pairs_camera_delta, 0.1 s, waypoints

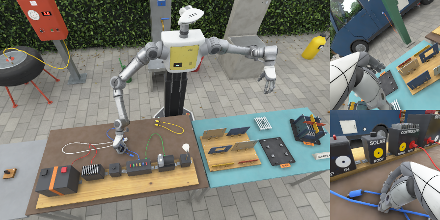R -328 336 1391, 42 79 45, -64 60 -47, 0, tips 18 42 122, 22 55 123, 7 48 70, -11 46 62. L 694 -172 1240, -1 61 79, -14 -78 60, 104, tips 9 10 133, 25 -112 135, 6 -113 135, -11 -113 131. Base. Camera 2114, 1 -61 -79

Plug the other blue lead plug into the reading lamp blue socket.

R: position x=+0 y=+0 z=+0 grip=+12 thumb thumb_x=-2 thumb_y=-12 thumb_z=+0 index index_x=-5 index_y=+16 index_z=+1 middle middle_x=+0 middle_y=+0 middle_z=+6 ring ring_x=+0 ring_y=-1 ring_z=+6 | L: position x=+1 y=+0 z=+0 rotation rx=-0.1 ry=+0.0 rz=+0.0 | base forward=+0 left=+0 turn_left=+0.0
